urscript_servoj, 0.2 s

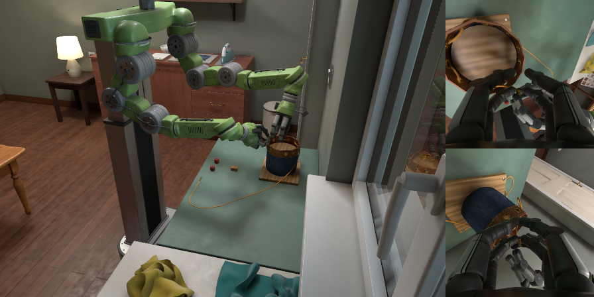R joints 1 -37 90 45 82 -86 -80, 542 -2 978, 38 80 -47, -36 59 72, 0, tips 18 -7 146, 18 6 146, -18 8 146, -18 -9 146. L joints -10 32 58 13 77 -136 153, 600 1 995, -15 -39 -91, -4 -91 40, 14, tips 19 15 147, 18 -15 147, -18 -15 146, -18 15 146. Torso joints 707. Base. Camera 818 -1249 1638, -30 82 -49, 94 35 0
servoj([0.0106, -0.6411, 1.5704, 0.7918, 1.4330, -1.5011, -1.4016]) # right
rq_move(255) # right
set_thumb([0.018, -0.007, 0.146]) # right
set_index([0.018, 0.006, 0.146]) # right
set_middle([-0.018, 0.008, 0.146]) # right
set_ring([-0.018, -0.009, 0.146]) # right
servoj([-0.1736, 0.5656, 1.0082, 0.2325, 1.3362, -2.3703, 2.6757]) # left
rq_move(226) # left
set_thumb([0.019, 0.015, 0.147]) # left
set_index([0.018, -0.015, 0.147]) # left
set_middle([-0.018, -0.015, 0.146]) # left
set_ring([-0.018, 0.015, 0.146]) # left
set_torso([0.707])
set_base([0.000, 0.000, 0.0000])

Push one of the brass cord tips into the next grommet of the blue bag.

set_thumb([0.018, -0.005, 0.146]) # right
set_index([0.018, 0.004, 0.144]) # right
set_middle([-0.018, 0.003, 0.145]) # right
set_ring([-0.018, -0.005, 0.145]) # right
servoj([-0.1741, 0.5641, 1.0075, 0.2348, 1.3343, -2.3684, 2.6748]) # left
rq_move(230) # left
set_thumb([0.019, 0.013, 0.147]) # left
set_index([0.018, -0.013, 0.147]) # left
set_middle([-0.018, -0.013, 0.147]) # left
set_ring([-0.018, 0.013, 0.146]) # left
set_base([0.000, 0.000, 0.0002])
